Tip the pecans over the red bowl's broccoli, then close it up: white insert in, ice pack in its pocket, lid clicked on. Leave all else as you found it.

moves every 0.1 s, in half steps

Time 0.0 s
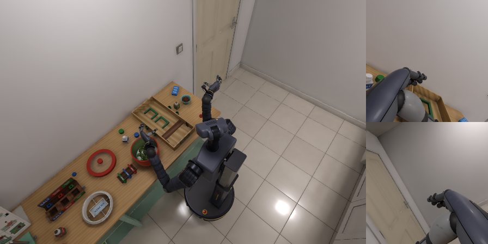C556 R541781535483528595592470525096t515488623i521606624m504606625r487607622l472604602e534856485 L415816451532520593591520465096t515512623i521394624m504394625r487393622l472396602e450872350

hold
R500496500 L500496500
R500486500e500486500 L500484500e500486500
R500470500e501470498 L500470500e501470498
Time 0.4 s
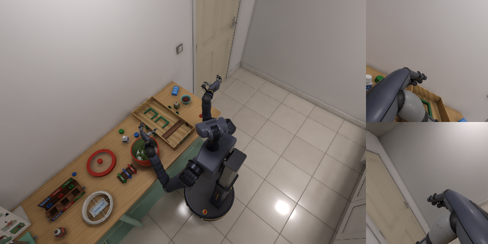C556 R541780536483528595592470525096t515488623i521606624m504606625r487607622l472604602e533855485 L414815451532520593591520465096t515512623i521394624m504394625r487393622l472396602e449871350

R501458498e500458500 L501458498e500458500
R501450498e495450507 L501450498e495456504
R500450500e494452505 L500450500e495456504
R500454500e496454502 L500456500e499458502
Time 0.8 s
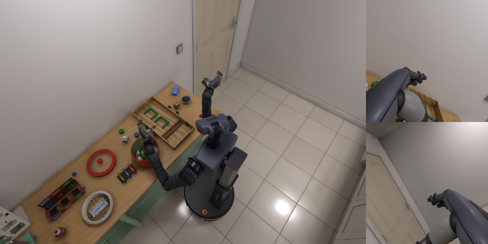C556 R541768536483528595592470525096t515488623i521606624m504606625r487607622l472604602e532845486 L415803451532520593591520465096t515512623i521394624m504394625r487393622l472396602e449861351

R500460500e500460500 L500460500e500460500
R501462498e503462500 L500460500e500462500
R500462500e501464498 L500462500e501462498
R500462500e501462498 L500462500e501460498
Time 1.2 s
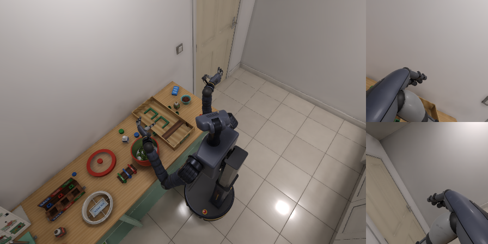C556 R541759536483528595592470525096t515488623i521606624m504606625r487607622l472604602e532836486 L415794451532520593591520465096t515512623i521394624m504394625r487393622l472396602e449852351

R500460500e500460500 L500462500e501460498
R500460500e500460500 L500460500e503460500
R500464500e503466495 L501464498e504462498
R500476500e510476490 L501476498e507466493
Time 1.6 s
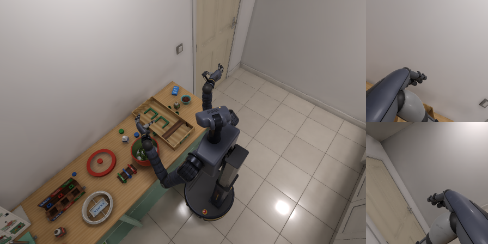C556 R541751536483528595592470525096t515488623i521606624m504606625r487607622l472604602e533827486 L415786451532520593591520465096t515512623i521394624m504394625r487393622l472396602e449843351

R501488498 L500488500e506482495
hold
hold
R499500502
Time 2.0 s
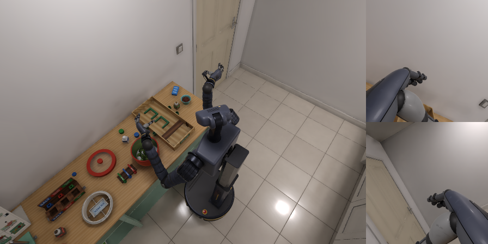C556 R541751535483528595592470525096t515488623i521606624m504606625r487607622l472604602e534826485 L415786451532520593591520465096t515512623i521394624m504394625r487393622l472396602e450841350

hold
hold
Rt500497499i500504498m500501499
Rt500490495i500512494m500508496r500504498l500502499
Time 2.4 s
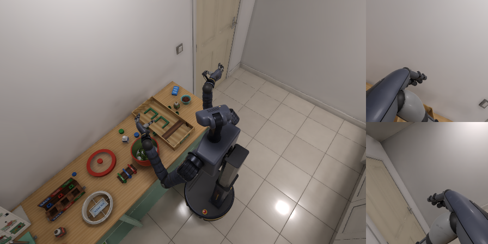C556 R541751535483528595592470525096t515487623i521606624m504607625r487607622l472604602e534826485 L415785451532520593591520465096t515512623i521394624m504394625r487393622l472396602e450841350

Rt500482489i500518489m500512492r500509495l499507495 L500500500
Rt501481487i500522484m500519487r500518488l499513490
Rt503485487m500513489r500519486l499515487
Rt502492492m500512491l498515486
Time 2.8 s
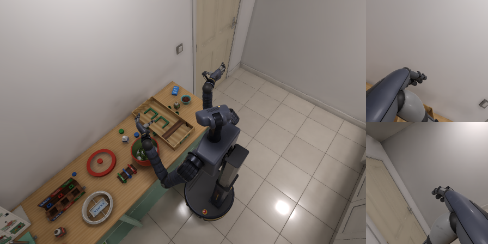C556 R541751536483528595592470525096t517465608i521628610m504625612r487626609l471618591e534826485 L415785451532520593591520465096t515512623i521394624m504394625r487393622l472396602e450841350

Rr500508493
Rt498499499i500501498m500504497
R499500502t498503503i500496503m500496503r500496503l502496504 L500500497
R493508507498496499500t498510509i500488510m500488510r500488510l502489511 L495502487498496499500
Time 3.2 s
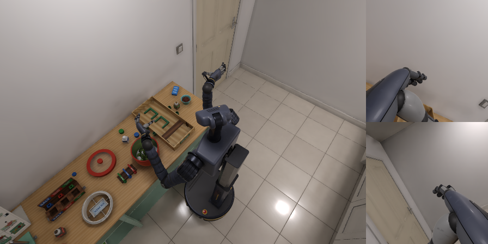C556 R541751536482528594592470526096t516465608i521627609m504628610r487628607l471620590e534826485 L414786450531520593591520465096t515512623i521394624m504394625r487393622l472396602e450841350

R487520515497490498500t499512509i500489509r500488510 L485504472495494497500
R478536528493484495500t500510508i500488509m500489509r500489508 L476506451489488495500
R467550540493478493500t500507505i500494504m500494504 L468510431486484492500
R458562549491472491500t500505503 L462512419483482490500
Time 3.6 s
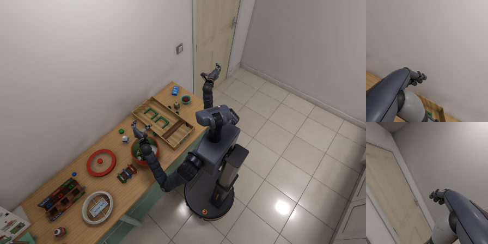C556 R534760543471533590586468540096t515478618i521615619m504615621r487615616l472612597e537831480 L408788438523527594595513473096t515512623i521394624m504394625r487393622l472396602e449841344

R456566552490468490500t500501501i500498501m500498501e541534470 L458512414481480489500
R453568555490468490500t500505501i500491503m500495501e543528477 L458512411480478491500
R455570556490470490500t500496498i500499500m500499500e539524479 L456514413480478491500
R455572554489468492500t500502500i500499500e539518483 L456514413481480489500
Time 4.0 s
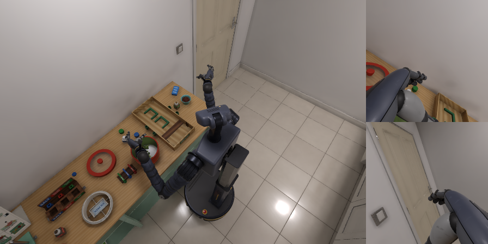C556 R525774553455542579573466559096t515481619i521609621m504612621r487615617l472612597e546838474 L399791421512538592599503486096t515512623i521394624m504394625r487393622l472396602e446838332

R454572548489466492500t500499499i500505498m500503499e540514489 L455512412481480489500
R457570540490468490500t500501500e540512492 L455514412480478491500
R460570533490468490500m500501500 L456514413480478491500
R463572525490466490500 L456512413481478489500
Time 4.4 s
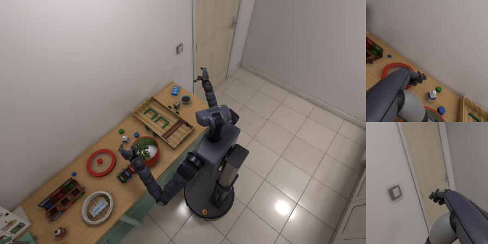C556 R513793562439553559551468580096t515480618i521614619m504615621r487615617l472612597e554840472 L388795398499552585600493505096t515512623i521394624m504394625r487393622l472396602e444833321

R464572519490466490500 L456512413481478489500
R466572513490468490500 L455514412480478491500
R469572505488468489500 L456514413480480491500
R472572498488468489500 L459512419483480490500
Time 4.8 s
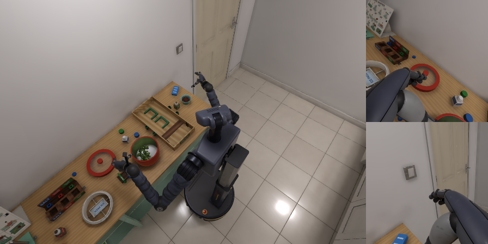C556 R506809564431562538527473592096t515480618i521614619m504615621r487615617l472612597e563841471 L378798378491564576597487522096t515512623i521394624m504394625r487393622l472396602e442828311

R471572492490468490500 L464512430484482491500
R472572488490468490500e548492502 L471508448487486494500
R474572484490466490500e547490506 L481504464491492496500
R476572485490466490500 L493502483496496499500
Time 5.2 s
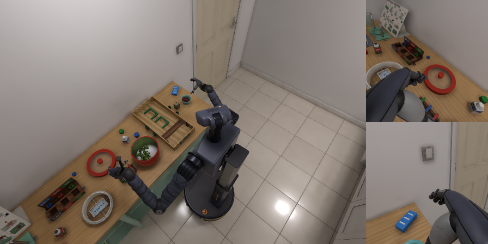C556 R499826560430569515500479598096t515480618i521614619m504615621r487615617l472612597e573839472 L372800368487570570594485532096t515512623i521394624m504394625r487393622l472396602e441824307

R476574485490468490500
R479576488490476493500
R484576491493484495500
R492558494497490498500
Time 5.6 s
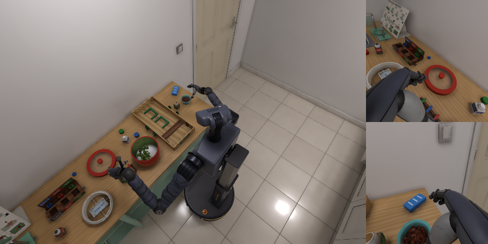C556 R495842557432573499483486597096t515480618i521614619m504615621r487615617l472612597e577838473 L372800368487570570594485532096t515512623i521394624m504394625r487393622l472396602e441824306

R498538499498496499500 L498500499
R500520500
L500500500
hold
hold
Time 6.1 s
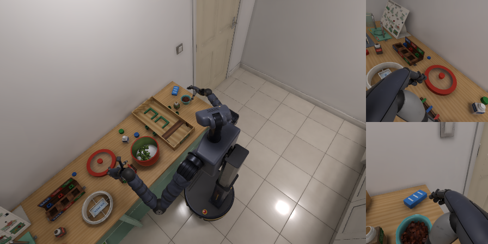C556 R495846557432573498482486597096t515480618i521614619m504615621r487615617l472612597e578839472 L372800367487570570594485532096t515512623i521394624m504394625r487393622l472396602e441824306

R492510494
R482522487
R472532488
R467540491
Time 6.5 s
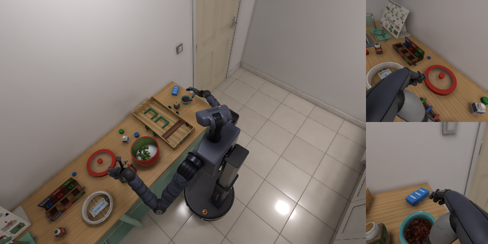C556 R492850555432573498482486597096t515480618i521614619m504615621r487615617l472612597e575840470 L372800367487570570594485532096t515512623i521394624m504394625r487393622l472396602e441824306

R467544494
R470540498
R476532500
R481526499
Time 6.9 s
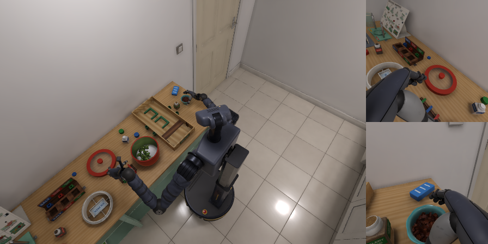C556 R485859554432573498482486597096t515480618i521614619m504615621r487615617l472612597e570842468 L372800367487570570594485532096t515512623i521394624m504394625r487393622l472396602e441824306

R484522498
R486516500
R493510500
hold
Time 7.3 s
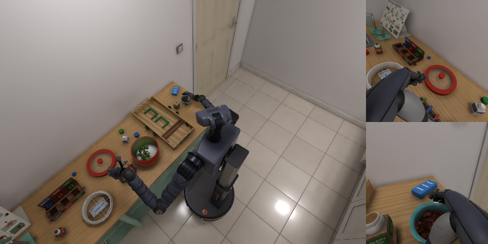C556 R482863554432573498482486597096t515480618i521614619m504615621r487615617l472612597e567842468 L372800367487570570594485532096t515512623i521394624m504394625r487393622l472396602e441824306

hold
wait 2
Rt499497500i500493504m500491505r500492505l499496503
Rt500505503i500484505m500484503r500483505l499491506
Rt501514506i501483505m500483502r499483504l498486508
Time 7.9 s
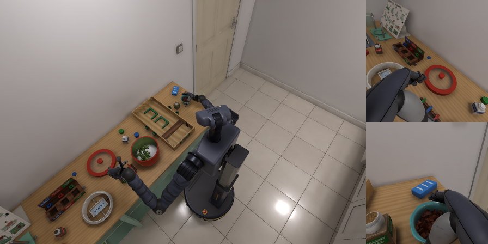C556 R482863554432573498482486597096t515479619i521607623m504607624r487607621l471608600e568842468 L372800367487570570594485532096t515512623i521394624m504394625r487393622l472396602e441824306

Rt502514505i503483504m498486503r497483503l495485508
Rt503519505i500498502m498492504r496484502l496485506
Rt503532505i499489501m499493504r497486502l497484505
Rt502533504i498486501m499491503r499486501l498484504
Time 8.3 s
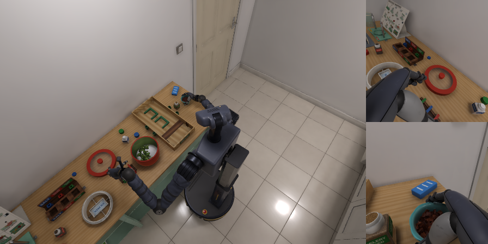C556 R482863554432573498482486597089t518493624i522599625m502596627r483591623l466588609e568842468 L372800367487570570594485532096t515512623i521394624m504394625r487393622l472396602e441824306

Rt499534503r501484500l499484502
R499504502t496534501m501487501l500484501
Rt493534501i498489501m502486501l501484501
Rl502485500
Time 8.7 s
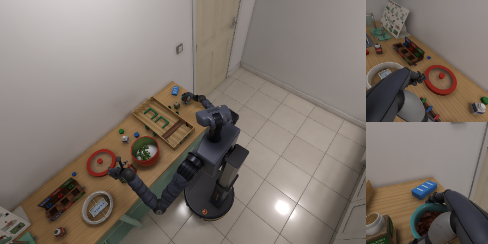C556 R482862554432573499482485597084t523496625i522595625m500595629r481589624l461577611e568842468 L372800367487570570594485532096t515512623i521394624m504394625r487393622l472396602e441824306

Rt491533502m502488501r502486499l504486500
hold
hold
hold
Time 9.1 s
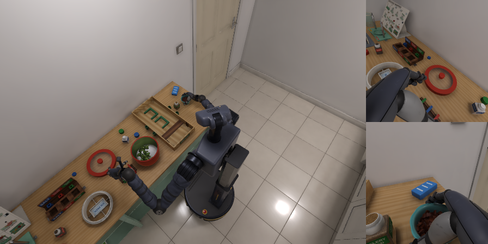C556 R482862554432574499482485597086t522494625i522595625m500595629r481589624l458573611e568842468 L372800367487570570594485532096t515512623i521394624m504394625r487393622l472396602e441824306

hold
R500488500
R500468500
R497434500
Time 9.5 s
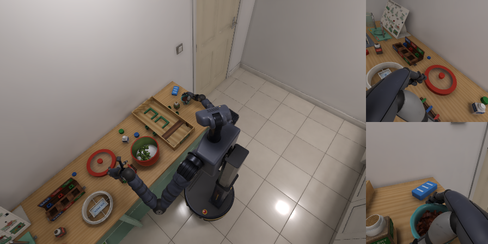C556 R482860554432574498482486597086t522494625i522595625m500595629r481589624l457573611e568842468 L372800368487570570594485532096t515512623i521394624m504394625r487393622l472396602e441824306

R496410495500498500500
R490396483503494500500
R479400468503490500500
R464416450503486500500
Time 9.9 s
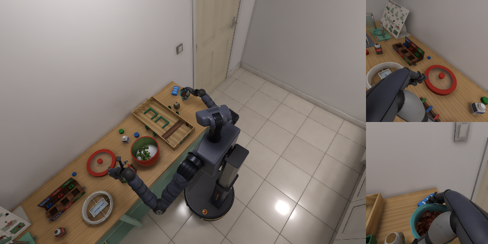C556 R480839550433574496478485596086t522494625i522595625m500595629r481589624l457573611e567840473 L372800367487570570594486532096t515512623i521394624m504394625r487393622l472396602e441824306

R451434434506480499500
R442456422508476499500
R438474414507474500500
R438486412507474500500
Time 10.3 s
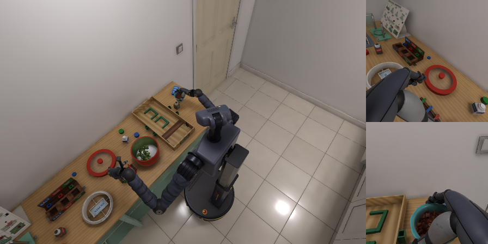C556 R468829534434575489462480591086t522494625i522595625m500595629r481589624l457573611e563840474 L372800368487570570594485532096t515512623i521394624m504394625r487393622l472396602e441824306

R436490413508474499500
R436490413508474499500
R436490413507474500500
R435490412506474499500
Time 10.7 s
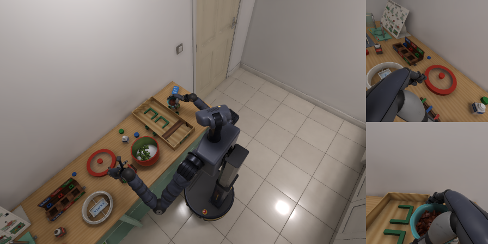C556 R453827514438576481445476580086t522494625i522595625m500595629r481589624l457573611e557841472 L372800368487570570594485532096t515512623i521394624m504394625r487393622l472396602e441824306

R436490413507474497500
R438492412508474499500
R436492413507474500500
R436490413507472500500
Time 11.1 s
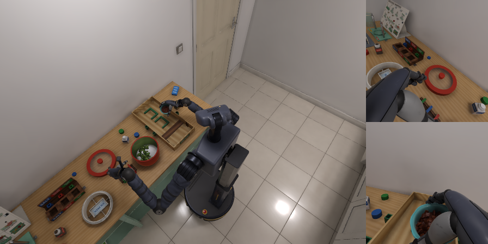C556 R439826494443578473430472566086t522494625i522595625m500595629r481589624l457573611e547840470 L372800368487570570594485532096t515512623i521394624m504394625r487393622l472396602e441824306

R436490413508474499500
R436490410508474499500e450484504
R436490410507474500500e454474519
R436488413507474500500e455466529
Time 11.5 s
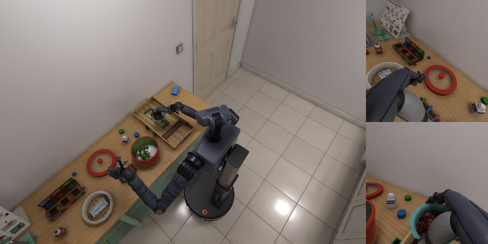C556 R425824474450580467418469549086t522494625i522595625m500595629r481589624l457573611e537837472 L372800367487570570593485532096t515512623i521394624m504394625r487393622l472396602e441824306

R436488413508474499500e450460533
R436490413508474499500e445450537
R438490412507474500500e442440537
R436490413507474500500e436442521
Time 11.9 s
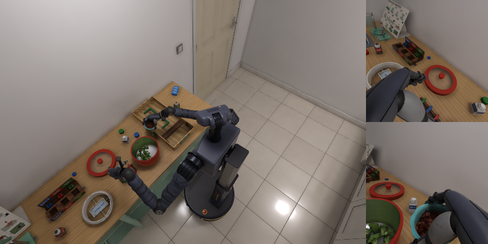C556 R411823454458583463410468529086t522494625i522595625m500595629r481589624l457573611e524826479 L372800368487570570593485532096t515512623i521394624m504394625r487393622l472396602e441824306

R437490416506476499500e427454492
R442490420506478499500e430464475
R447490426507480500500
R459490447504484501500
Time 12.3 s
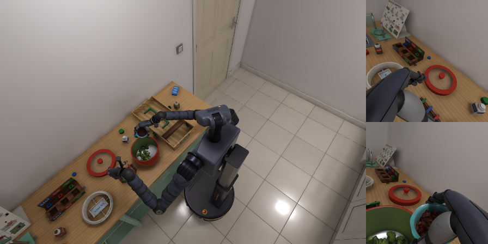C556 R399822438465585461406468513086t522494625i522595625m500595629r481589624l457573611e509817475 L372800367487570570593485532096t515512623i521394624m504394625r487393622l472396602e441824306

R476492468503490500500
R490496486
hold
hold
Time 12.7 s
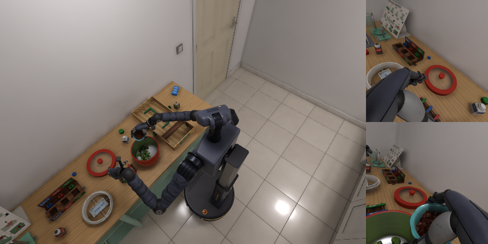C556 R395821432468586460406468506086t522494625i522595625m500595629r481589624l457573611e505815472 L372800367487570570594485532096t515512623i521394624m504394625r487393622l472396602e441824306

hold
hold
hold
R501498498505498503500
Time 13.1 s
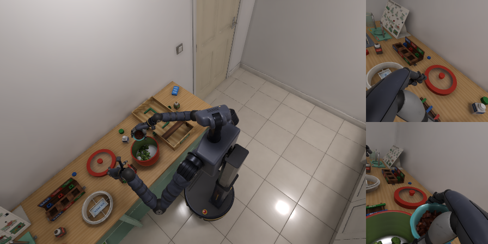C556 R395821432468586460406468507086t522494625i522595625m500595629r481589624l457573611e505815472 L372800367487570570594485532096t515512623i521394624m504394625r487393622l472396602e441824306

R500498497513498506500
R499496494519498511500
R497496490524498515500
R498498489528498515500
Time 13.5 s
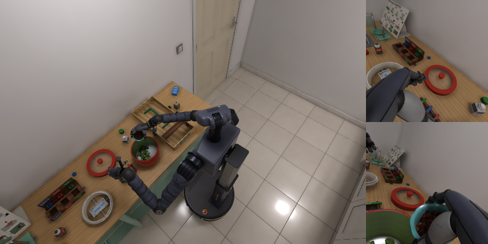C556 R394821431462588471408460500086t522494625i522595625m500595629r481589624l457573611e505815472 L372800367487570570594485532096t515512623i521394624m504394625r487393622l472396602e441824306

R498498489530498514500
R498500489530496516500
R500502490530496516500
R504504491528498515500
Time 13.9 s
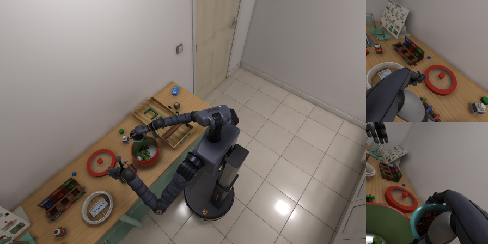C556 R393821429452587490414451488086t522494625i522595625m500595629r481589624l457572611e506816471 L372800367487570570594485532096t515512623i521394624m504394625r487393622l472396602e441824306

R504502491529498518500
R504504491530496516500
R506504492530496516500
R507506490529498518500
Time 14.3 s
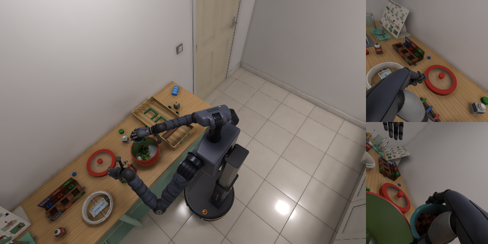C556 R393822428441580508421444474086t522494625i522595625m500595629r481589624l457572611e507819470 L372800367487570570594485532096t515512623i521394624m504394625r487393622l472396602e441824306

R505504489529498518500
R505502489528498515500
R505504489528496515500
R506504487529496518500
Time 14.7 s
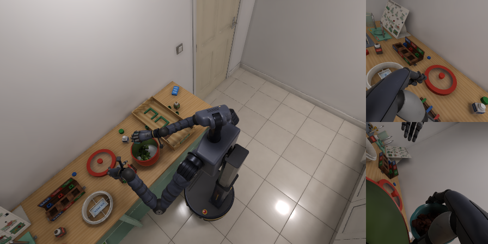C556 R394823426431569523429442460086t522494625i522595625m500595629r481589624l457572611e510823468 L372800367487570570594485532096t515512623i521394624m504394625r487393622l472396602e441824306

R508504489529498518500e513516492
R508506489529498518500e513516492
R507506490529498518500
R507506490529498518500
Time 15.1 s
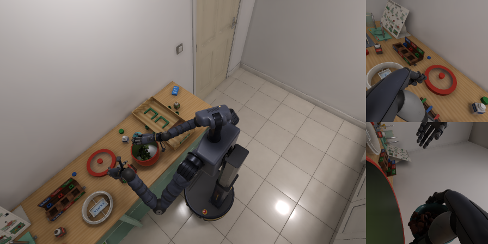C556 R395824424422552535438443446086t522494625i522595625m500595629r481589624l457572611e513827466 L372800367487570570594485532096t515512623i521394624m504394625r487393622l472396602e441824306

R508500489528496520500
R508500489528496520500
R507500490529498518500
R507498490528498520500
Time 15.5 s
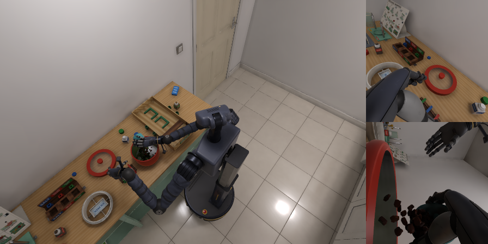C556 R396824422415532542447448433086t523494625i522595625m500595629r481589624l457572611e516831462 L372800367487570570594485532096t515512623i521394624m504394625r487393622l472396602e441824306

R507500490526498519500
R507502490524498517500e515516486
R507502490524498517500e514514488
R505502493521498512500e512512486
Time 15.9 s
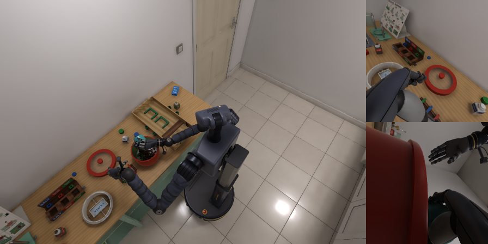C556 R397823420411511545456455423086t523494625i522595625m500595629r481589624l457572611e520835458 L372800367487570570594485532096t515512623i521394624m504394625r487393622l472396602e441824306

R503500495511498508500e507508490
hold
R502500501502500501500
hold
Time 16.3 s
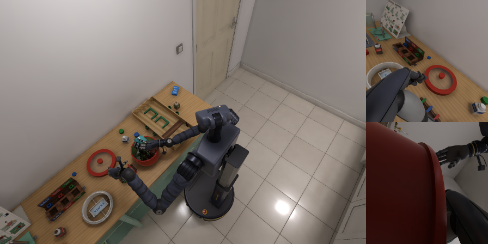C556 R397823419410506544458457420086t523494625i522595625m500595629r481589624l457572611e521836457 L372800367487570570594485532096t515512623i521394624m504394625r487393622l472396602e441824306

hold
hold
hold
hold
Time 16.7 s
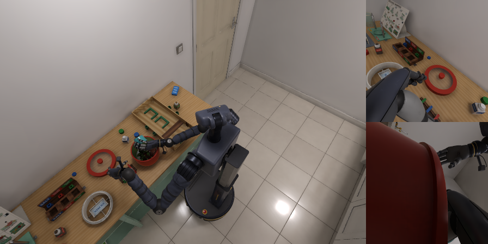C556 R397823420410505544458458420086t523494625i522595625m500595629r481589624l457572611e521836457 L372800367487570570594485532096t515512623i521394624m504394625r487393622l472396602e441824306

hold
hold
hold
hold
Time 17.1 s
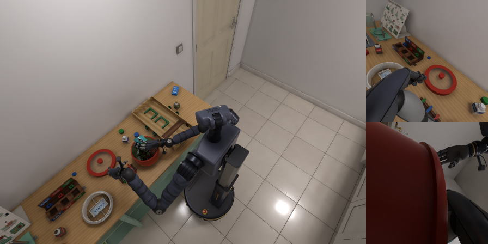C556 R397823420410505544458458420086t523494625i522595625m500595629r481589624l457572611e521836457 L372800367487570570594485532096t515512623i521394624m504394625r487393622l472396602e441824306

hold
hold
R499498502495500497500
R499496504490502493500
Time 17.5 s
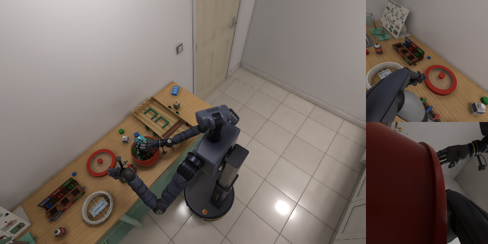C556 R397823420411507544457457420086t523494625i522595625m500595629r481589624l457572611e520836457 L372800367487570570594485532096t515512623i521394624m504394625r487393622l472396602e441824306

R498496506484502488500
R497498508479502485500
R495498511474502481500
R493496510471502479500
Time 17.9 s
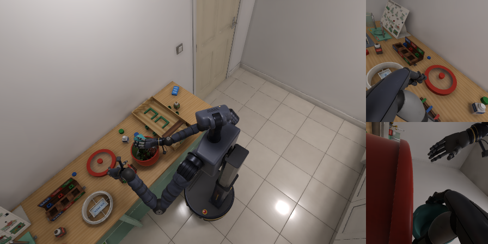C556 R396824422413524543451450429086t522494625i522595625m500595629r481589624l457572611e518833460 L372800367487570570594485532096t515512623i521394624m504394625r487393622l472396602e441824306

R493494510471502479500
R495494511469504481500
R495494511469504481500
R495494511469502481500
